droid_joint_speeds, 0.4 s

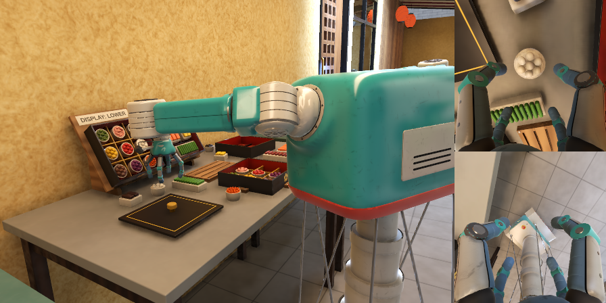R joints 78 78 -71 131 94 -83 -116, 356 -276 894, 0 -1 -100, -99 -10 0, 80, tips 0 -47 123, 47 0 123, 0 46 123, -46 0 123. L joints 69 63 -64 75 -92 86 86, 546 393 842, -1 0 -100, 51 86 -1, 88, tips 0 51 123, 51 0 123, 0 -51 123, -51 0 123. Torso joints 371. Base. Camera -535 688 1188, 87 -43 -24, -45 -89 -4

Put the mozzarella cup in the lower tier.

[0.00, 0.00, 0.00, 0.00, 0.00, 0.00, 0.00, 0.37, 0.000, 0.000, 0.000, 0.000, 0.000, 0.000, 0.000, 0.000, 0.000, 0.000, 0.000, 0.000, -0.08, -0.04, -0.07, -0.02, -0.03, -0.14, 0.00, 0.29, 0.000, 0.000, 0.000, 0.000, 0.000, 0.000, 0.000, 0.000, 0.000, 0.000, 0.000, 0.000, 0.000, 0.000, 0.000, 0.000]
